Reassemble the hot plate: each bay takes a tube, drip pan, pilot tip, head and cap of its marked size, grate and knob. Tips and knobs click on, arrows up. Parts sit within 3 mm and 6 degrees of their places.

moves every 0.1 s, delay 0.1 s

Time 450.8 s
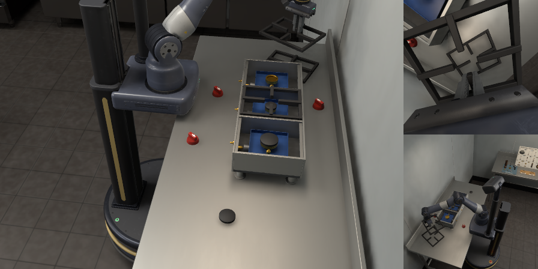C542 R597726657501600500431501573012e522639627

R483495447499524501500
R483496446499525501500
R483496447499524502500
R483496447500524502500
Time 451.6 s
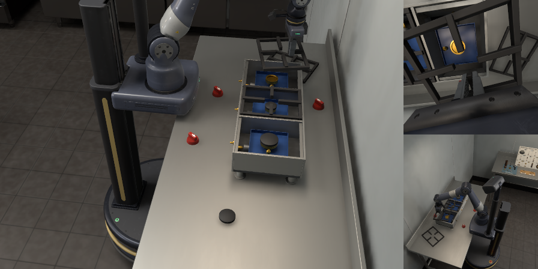C542 R583725610501600500502500600012e508625606

R482497447500525501500
R483496449500524501500
R483496448500524501500
R483496448500524501500
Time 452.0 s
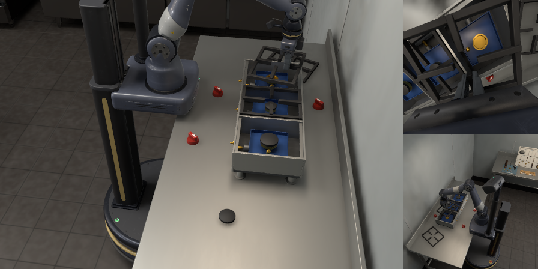C542 R575725585501600499544500590012e502622595

R483497447500525501500
R484497449501525501500
R483497447501525501500
R483496448501524501500
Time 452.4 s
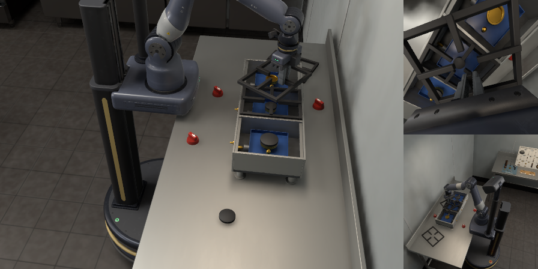C542 R568725561501600499576500565012e500622587

R483497449501524501500
R484497449500524501500
R484497448500525501500
R484497449501524500500
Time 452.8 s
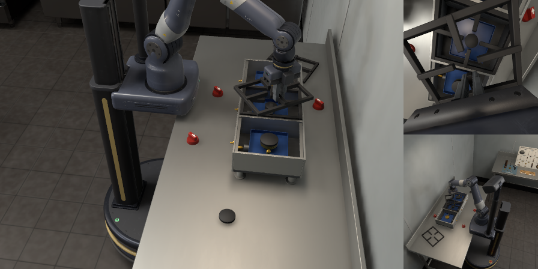C542 R560726538500600499595500532012e499625578

R484500448501524500500
R485509452501523500500
R486518458501521500500
R490526471501514500500
